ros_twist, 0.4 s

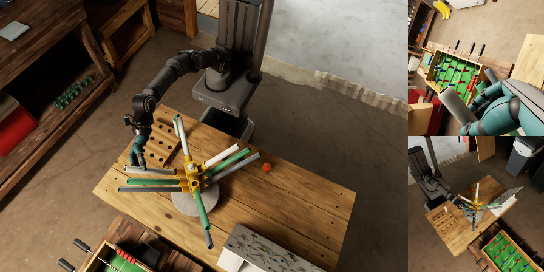R 745 69 1134, 65 75 -13, 40 -48 -78, 15, tips 9 23 107, 19 50 105, 2 51 106. Base. Camera 921 433 1918, -42 -27 -87, -49 87 -3

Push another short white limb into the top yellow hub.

twist: {linear: {x: -0.011, y: 0.012, z: -0.015}, angular: {x: 0.00, y: 0.00, z: 0.00}}
gripper: {position: 0.001}
thumb: {thumb_x: 0.000, thumb_y: 0.000, thumb_z: 0.000}
index: {index_x: 0.000, index_y: 0.000, index_z: 0.000}
middle: {middle_x: 0.000, middle_y: 0.000, middle_z: 0.000}
cmd_vel: {linear: {x: 0.000, y: 0.000}, angular: {z: 0.000}}
